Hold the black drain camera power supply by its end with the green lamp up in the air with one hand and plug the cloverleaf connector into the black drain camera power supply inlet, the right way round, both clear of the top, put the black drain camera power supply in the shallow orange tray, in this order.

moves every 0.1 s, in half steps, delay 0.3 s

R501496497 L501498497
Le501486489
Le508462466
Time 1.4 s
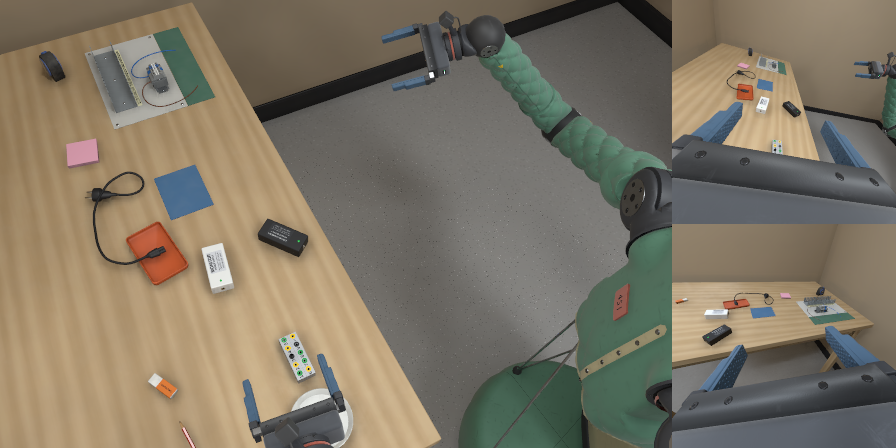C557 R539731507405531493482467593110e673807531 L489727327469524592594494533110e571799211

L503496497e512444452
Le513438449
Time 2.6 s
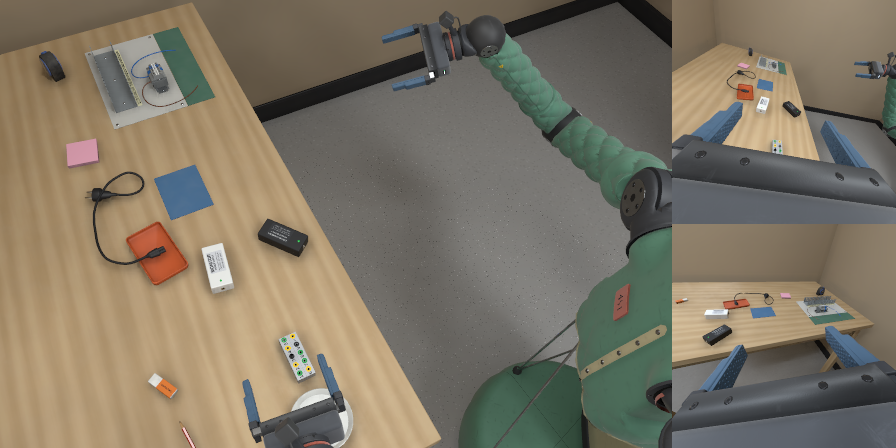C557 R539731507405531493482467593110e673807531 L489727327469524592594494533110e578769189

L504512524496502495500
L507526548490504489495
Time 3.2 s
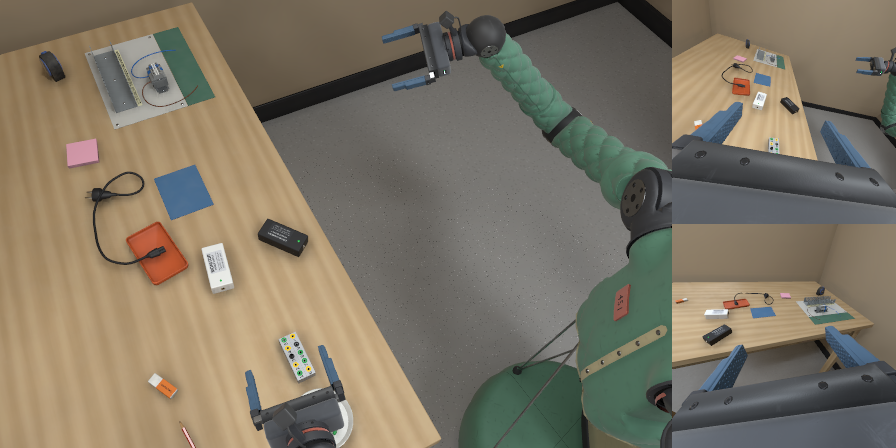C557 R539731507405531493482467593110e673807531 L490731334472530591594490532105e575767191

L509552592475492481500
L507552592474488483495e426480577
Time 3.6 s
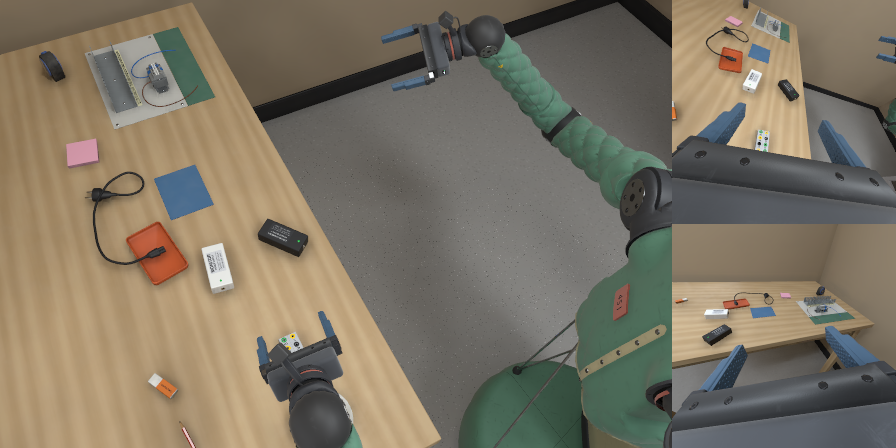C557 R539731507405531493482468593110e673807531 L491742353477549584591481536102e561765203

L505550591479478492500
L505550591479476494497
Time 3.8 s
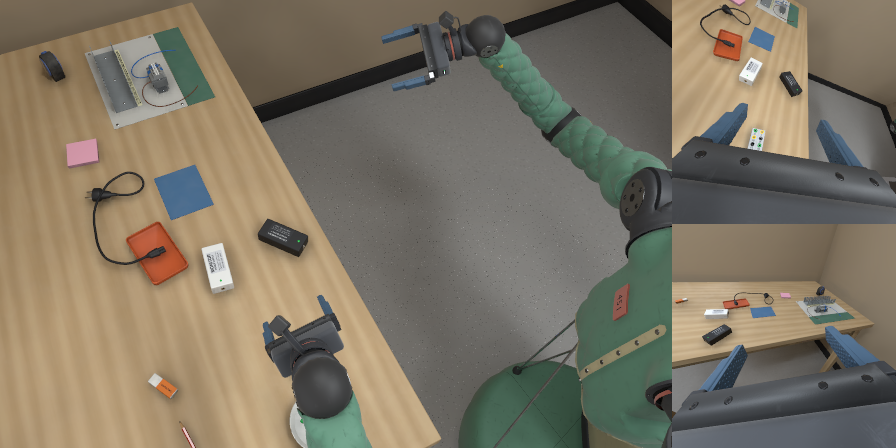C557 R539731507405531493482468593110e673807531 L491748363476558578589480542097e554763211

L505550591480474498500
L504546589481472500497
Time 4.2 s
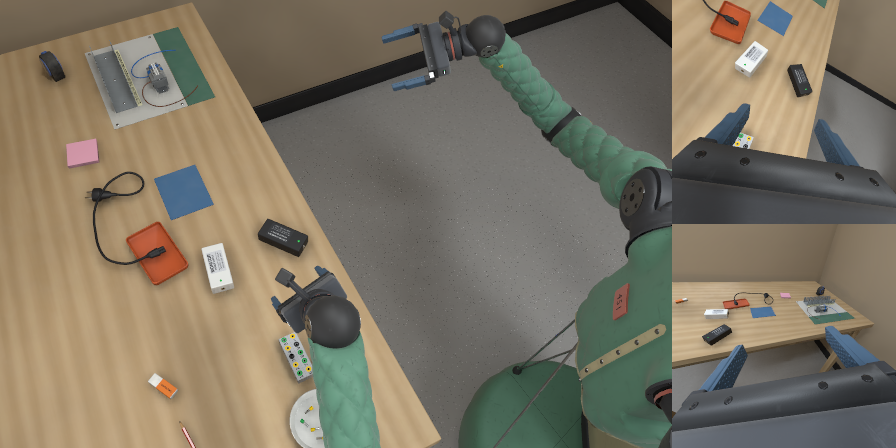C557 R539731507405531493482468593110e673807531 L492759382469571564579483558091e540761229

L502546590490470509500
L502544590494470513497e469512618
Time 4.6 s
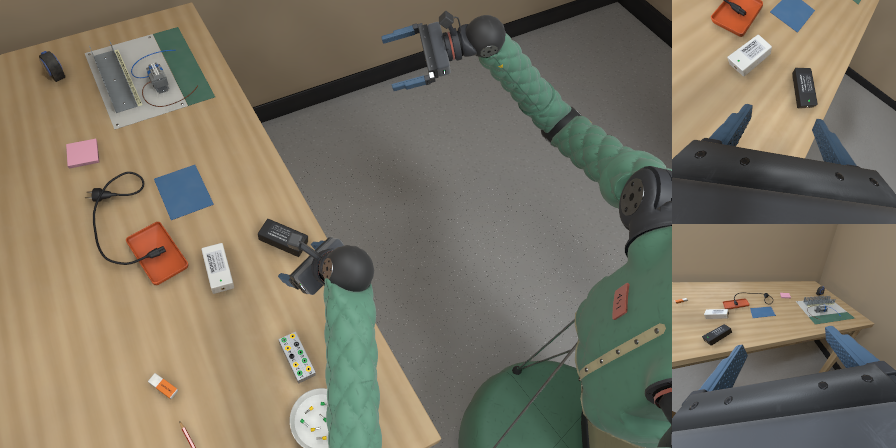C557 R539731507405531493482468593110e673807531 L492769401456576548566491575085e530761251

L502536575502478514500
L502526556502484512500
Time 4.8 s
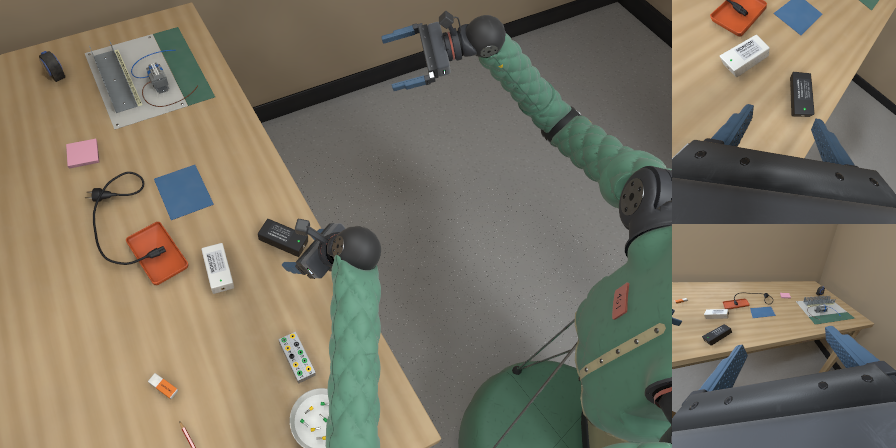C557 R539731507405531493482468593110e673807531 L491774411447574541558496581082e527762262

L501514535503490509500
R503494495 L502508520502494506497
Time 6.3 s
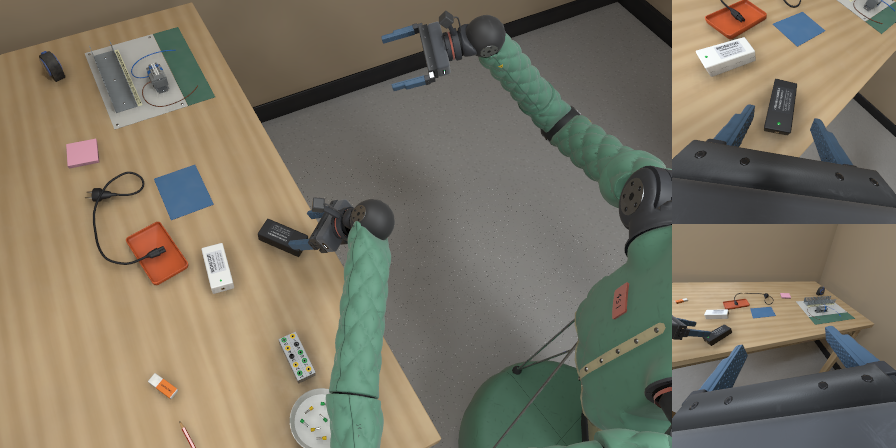C557 R539731507405531493482468593110e673806531 L492782427433567532543500590079e524767285

hold
L494524502
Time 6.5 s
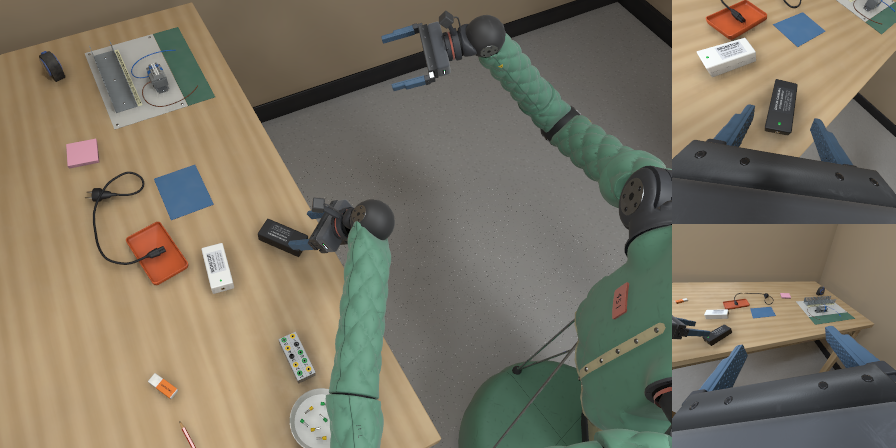C557 R539731507405531493482468593110e673806531 L492782427433567532543500590079e524767285

L487550504
L483564506
L485556505
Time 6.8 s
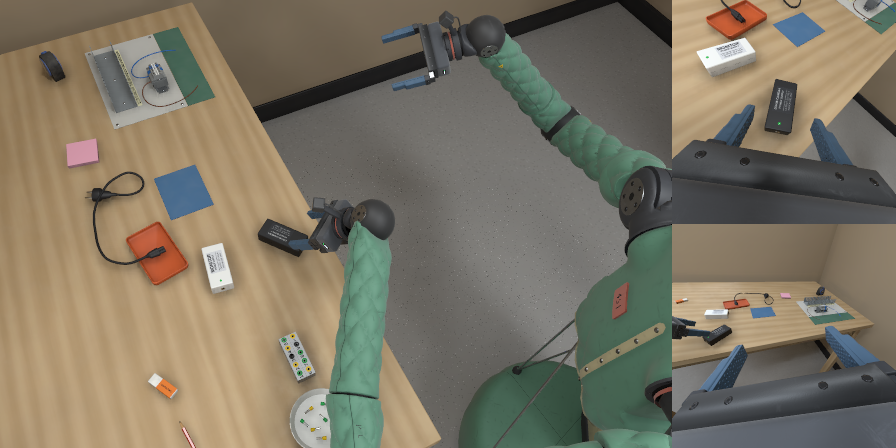C557 R539731507405531493482468593110e673806531 L492782427433567532543500590079e524766285

L491544503e505520509
L494528502
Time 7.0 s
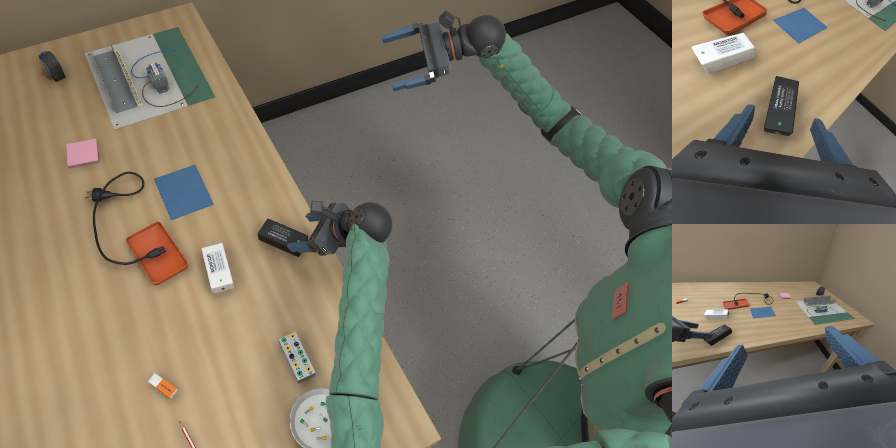C557 R539731507405531493482468593110e673806531 L490787428433567532543500590079e525769285

L498510501500500500500
hold
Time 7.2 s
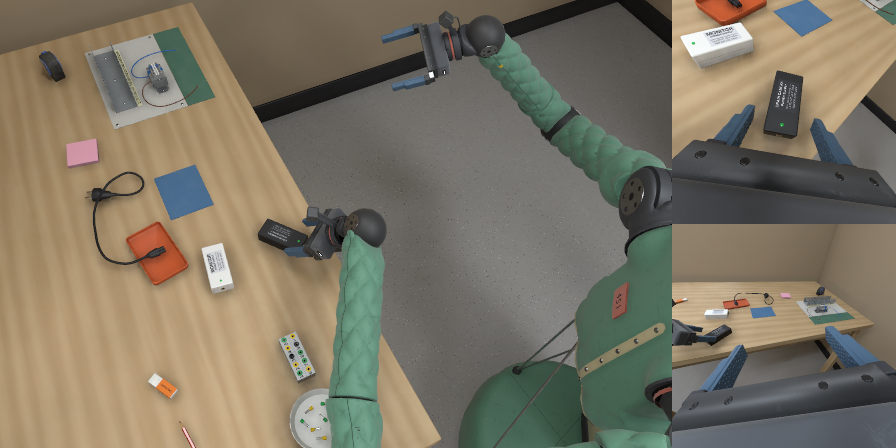C557 R539731507405531493482468593110e673806531 L488793429433567532543500590079e526773286

hold
L501496497500500500460
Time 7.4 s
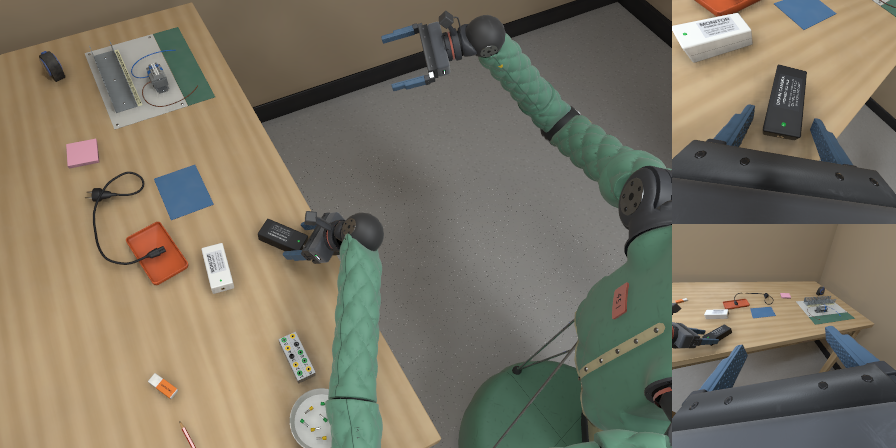C557 R539731507405531493482468593110e673806531 L487797429433567532543500590079e526773286

L501496497500500500460
L501496497500500500460
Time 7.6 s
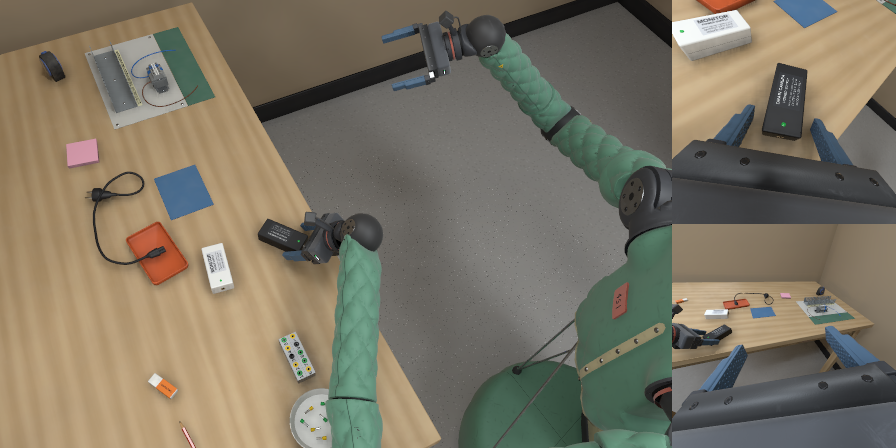C557 R539731507405531493482468593110e673806531 L487798429433567532543500590079e526774286

L501496497500500500460
L501496497500500500460
L501496497500500500490
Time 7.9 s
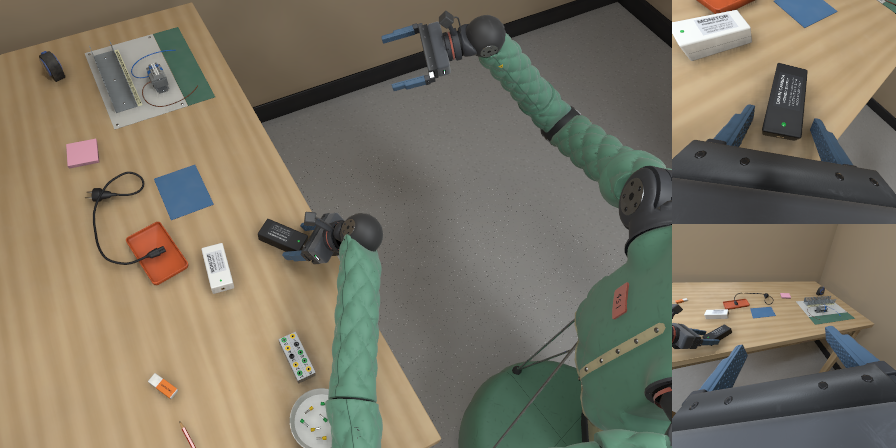C557 R539731507405531493482468593110e673806531 L487798429433567532543500590077e526774286

L502496499500500500490
L502496499500500500490
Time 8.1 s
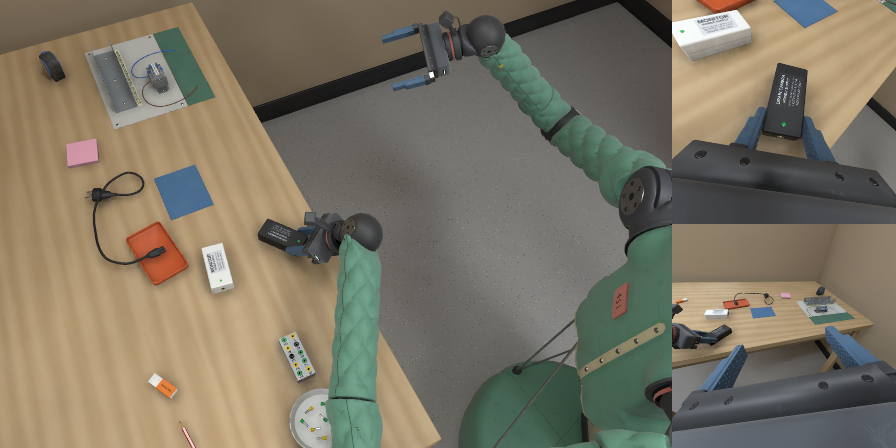C557 R539731507405531493482468593110e673806531 L487798429433567532543500590049e526774286

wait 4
R480506483503502497497 L501474497
R455516471506504492493 L501450496501502502500
R434522459506506487500 L494426489501506502500
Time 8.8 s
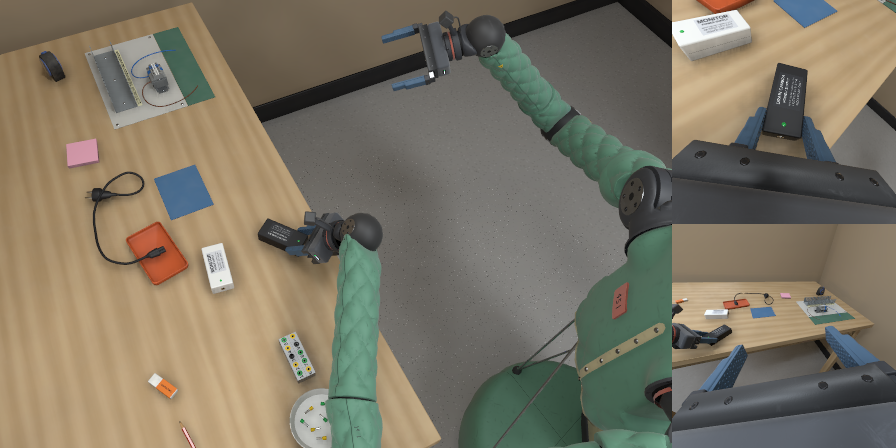C557 R539731507405531493482468593110e673806531 L487798429433567532543500590049e526774286

R425526451508508485496 L487420481501510502500
R424526449507508483500e439424533 L474430466502516499500
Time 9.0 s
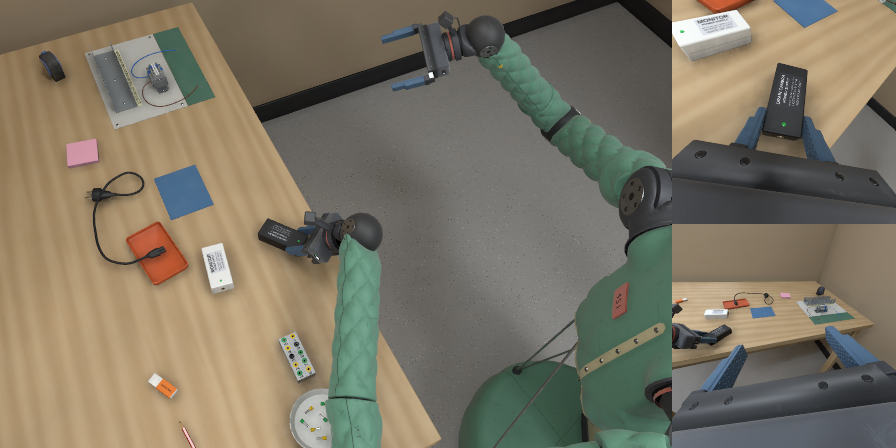C557 R538732506405532493482467593108e672805532 L487797429433568532543500590049e526773286

R430524454508506485500 L459452452502522499500
R433524457506506485495e404494490 L449468441501526502500
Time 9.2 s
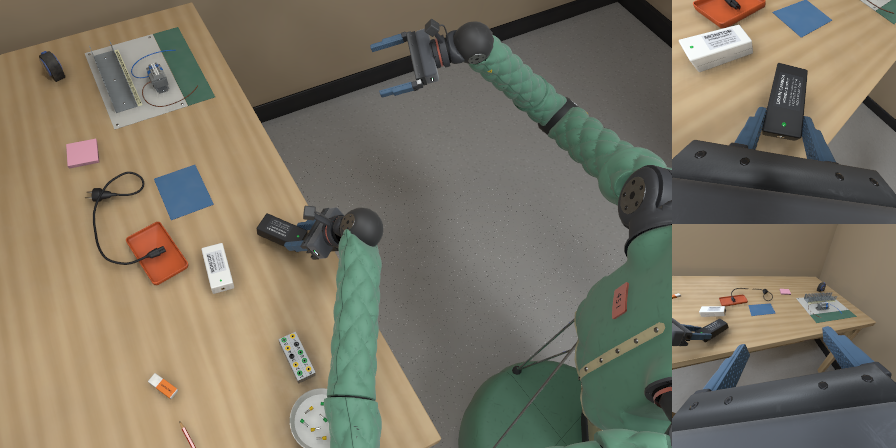C557 R531735502407536496483466592103e669799535 L487790428434567533545501589049e525770285

R429526452505504484500e380522468 L445472436501528502500
R422528450506504481496e372520462 L441470431503528501500
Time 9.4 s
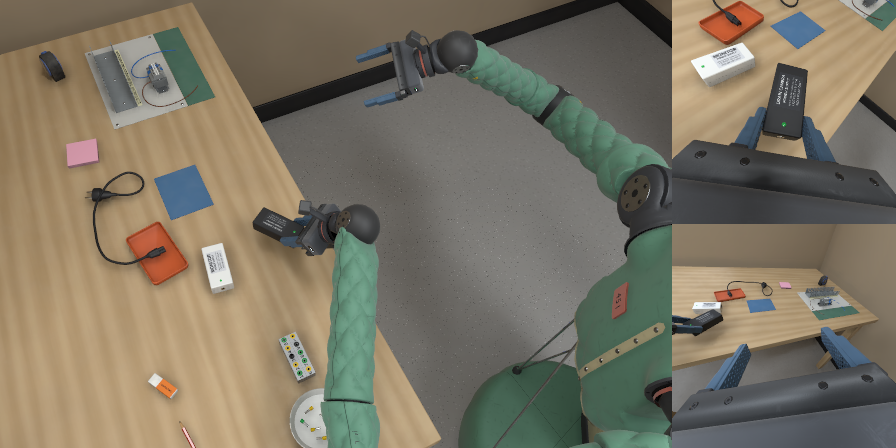C557 R523738497409542500483464592099e662792539 L484783426436567537550500587050e524766281

R417530445506502481500 L435466424502532499500
R414530444506502479496 L437468424500532500500e515478430
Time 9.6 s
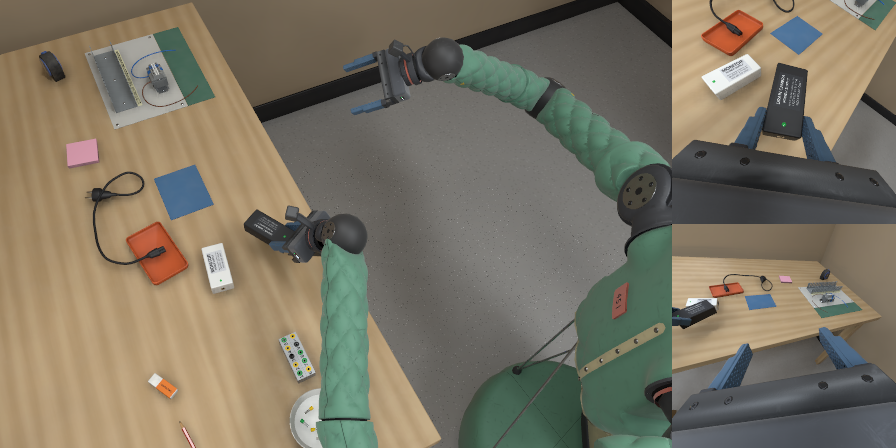C557 R516740493411546503484463591094e654789538 L479780420439567542558500582050e525764273

R412530443506502479500 L443468430501528502500e513476443
R411532441503502478495 L457476445501522502500
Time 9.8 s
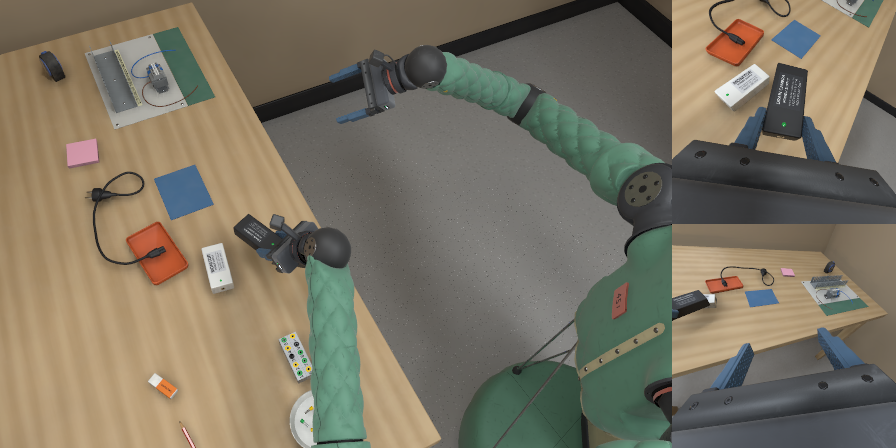C557 R507744488415552505482462591090e641791535 L473777414444567549566500575050e526761264

R415534441503500478500 L477486470501512502500
R416532443501500479496
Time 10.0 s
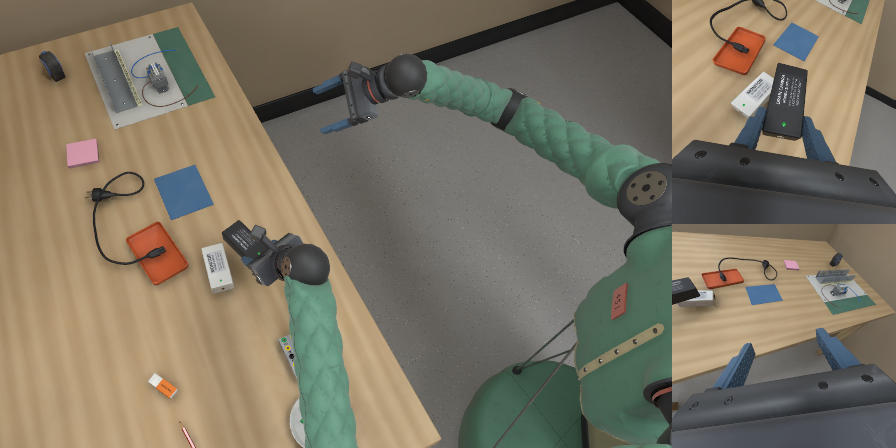C557 R499747483419558507480462590086e629791531 L467774406451568555574500567050e528759256

R414532442501498479500
R413530440501496479496
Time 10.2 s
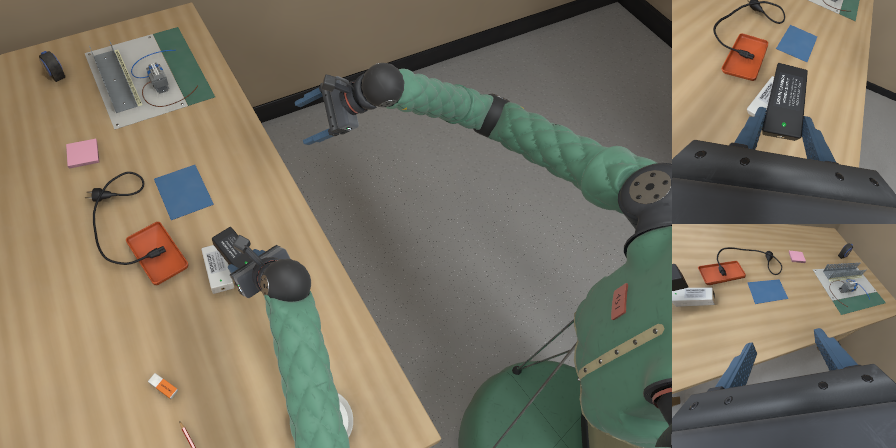C557 R489751476424564508478462590081e616791525 L462772400455567559579500561050e529756251

R412530438501496479500e400492421 L503494497
R415530440499496479495
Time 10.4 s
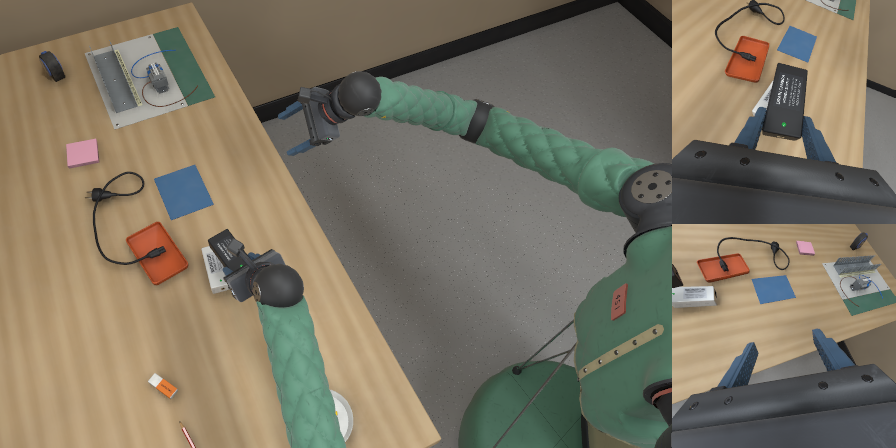C557 R480755471429570508475463590077e605790519 L460772399456567559580500559050e530756250

R412532438498496480500
R413530440498496480496 L502496499
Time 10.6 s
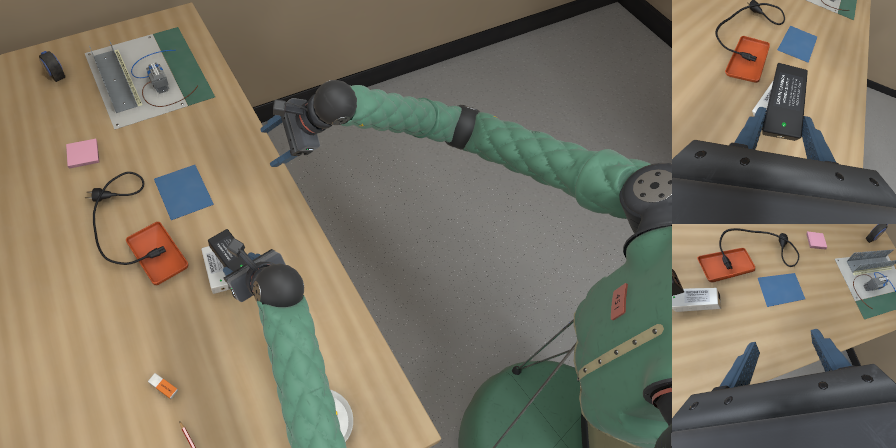C557 R470759465435576508470465589073e595789512 L460772399456567559580501560050e530756250

R413530440496494480500
R413530440494492481496
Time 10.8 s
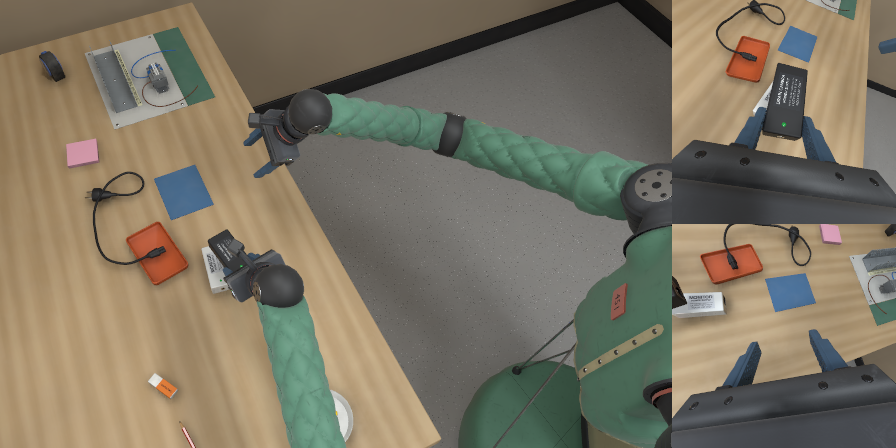C557 R461762458441580507466468589068e586788504 L460771399456567559580500560050e530756250

R412530438494492483500e422474404
R415528440492492484495
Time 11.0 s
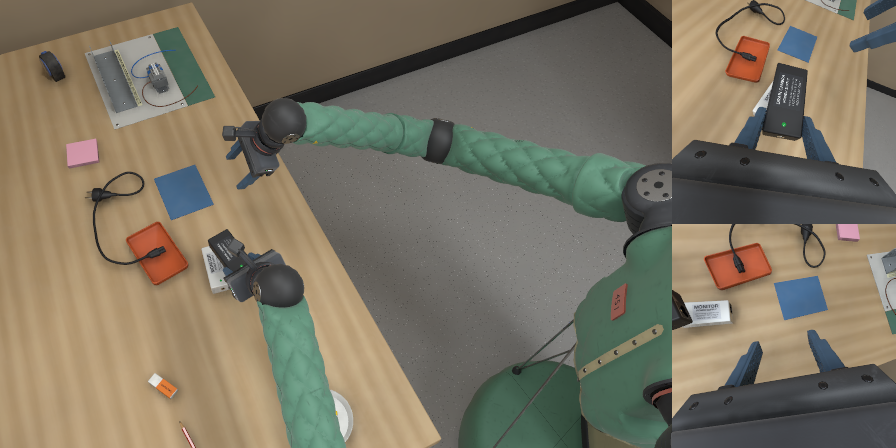C557 R452766453447585505463471588064e578785497 L460772399456567559580500560050e530756250

R414530438492492484500
R414528442491492484496
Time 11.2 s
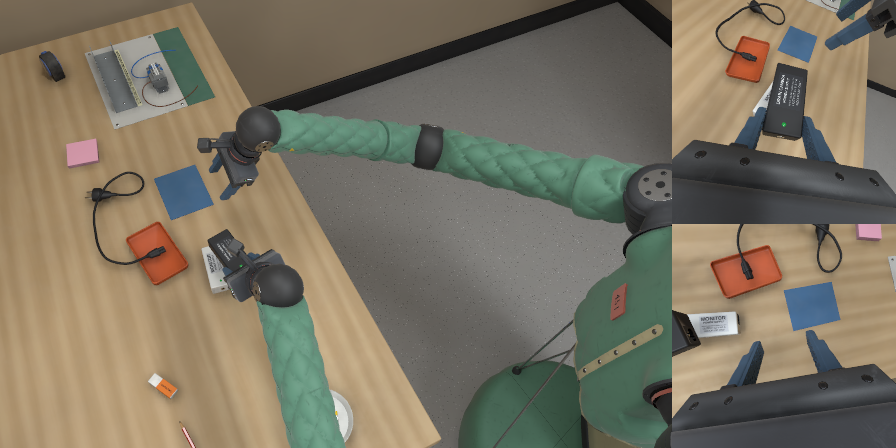C557 R443770446454589502458476588060e570782489 L460772399456567559580500560050e530756250

R413530440489490485500
R415528441489490485500
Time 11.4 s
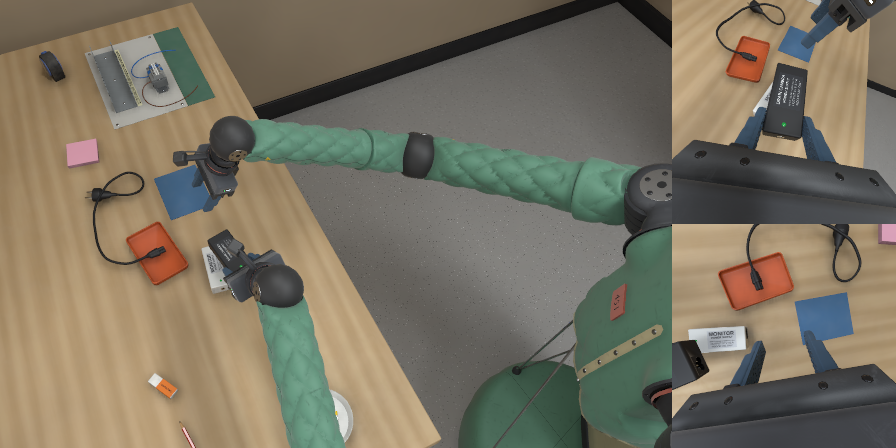C557 R434773440460591499454481587055e562778479 L460772399456567559580500560050e530756250

R429524450490492489500
R445516461493494492497
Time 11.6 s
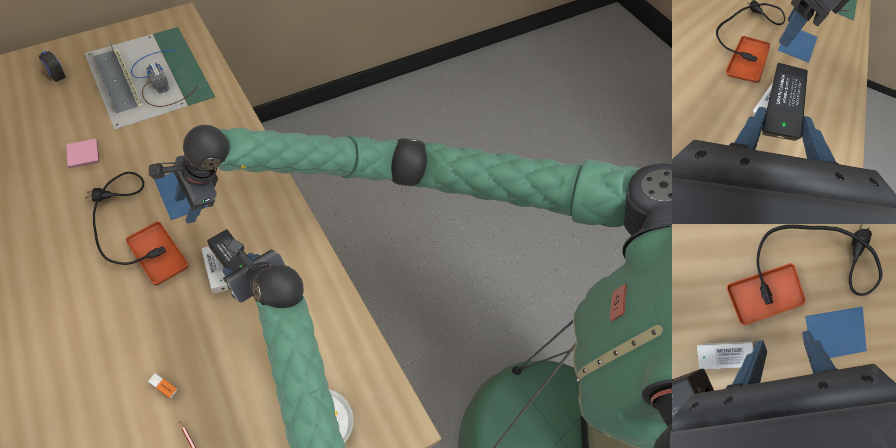C557 R424776434466594495451487586051e556773470 L460772399456567559580500560050e530756250

R467510477494498496500
R482504485496498499500
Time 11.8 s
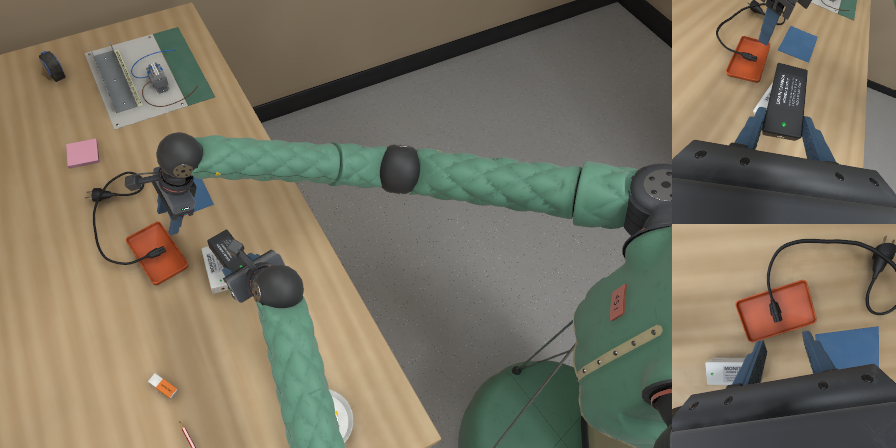C557 R415780428472595490447493584051e549766458 L460772399456567559580500560050e530756250

R495502497
L503496503
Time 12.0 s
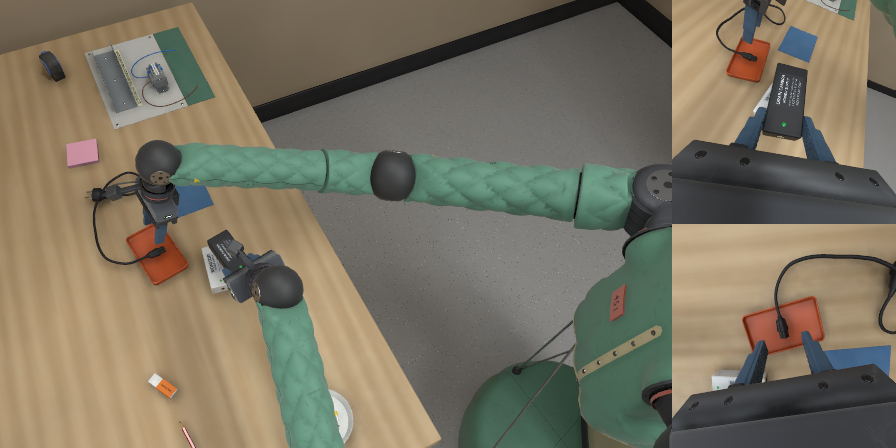C557 R409782423476596487445498583048e545758449 L460772398456567559580500560050e530756250

hold
R504498501
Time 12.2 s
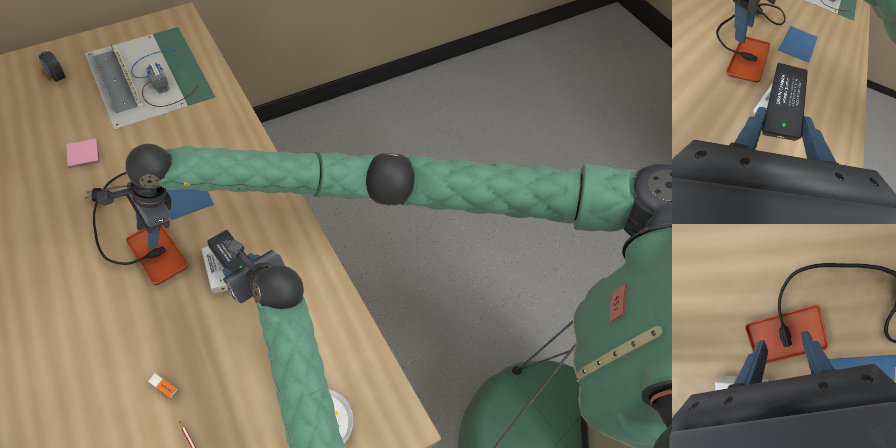C557 R406783421477596485444500583048e543755444 L460772398456567559580500560050e530756250

hold
hold
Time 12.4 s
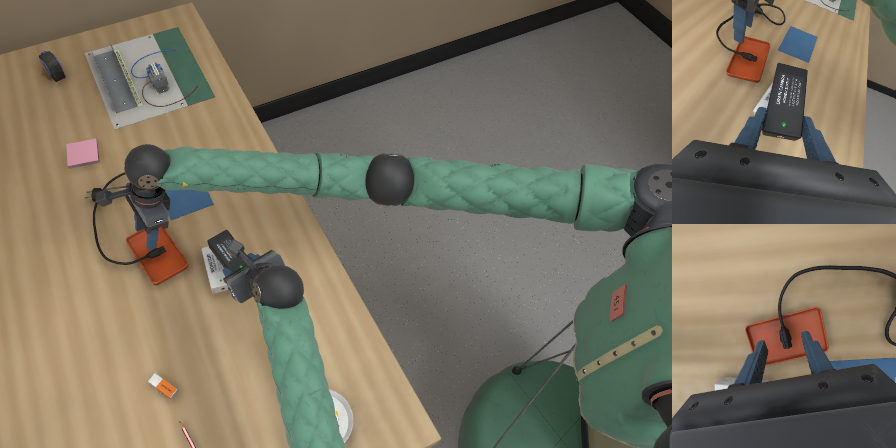C557 R406783421477596485444500583048e543754444 L460772399456567559580500560050e530756250

hold
hold
hold
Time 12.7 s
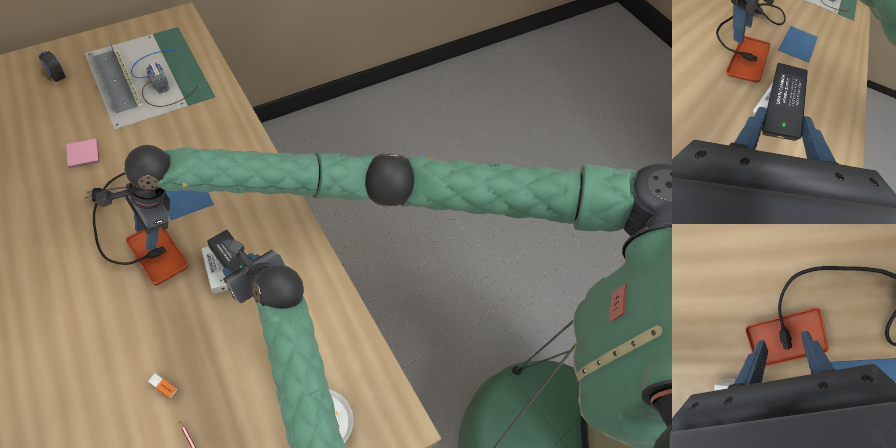C557 R406783421477596485444500583048e543755444 L460772398456567559580500560050e530756250

L504496505
L504496507
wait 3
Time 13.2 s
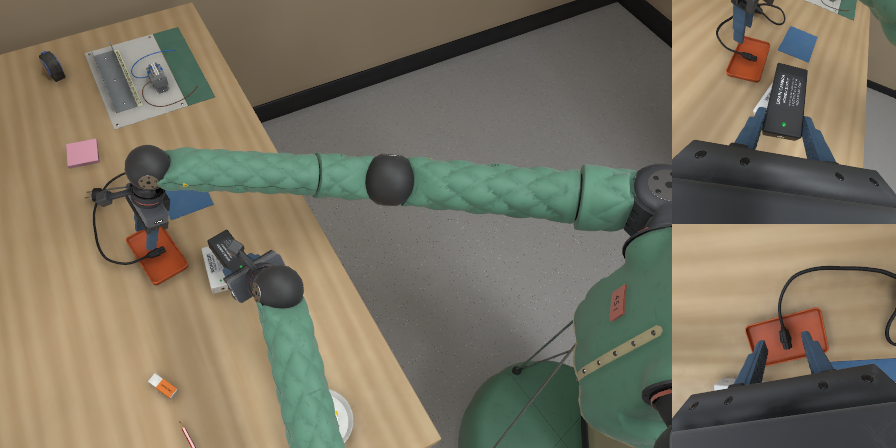C557 R406783421477596485444500583048e543755444 L460772399456567559580500560050e530756250

R505524496
R503554495500498500500
